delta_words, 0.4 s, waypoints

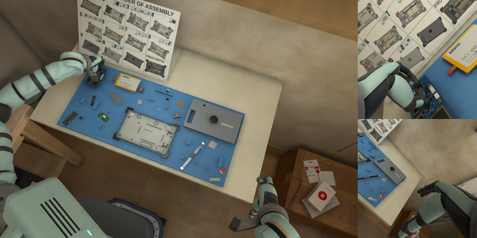R 233 721 58, 0 100 0, 36 0 93, 81, tips 13 -10 103, 18 89 104, 3 90 105. L -304 969 600, 0 100 0, -36 0 -93, 4, tips 15 -26 91, 15 -50 92, 5 -37 54. Base. Camera 996, 3 93 36, 100 -3 0

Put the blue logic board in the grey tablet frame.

R right 0 tipaway 0 L right 32 up 10 near 45 cw 1 close 4t500493497i501505497m500499499
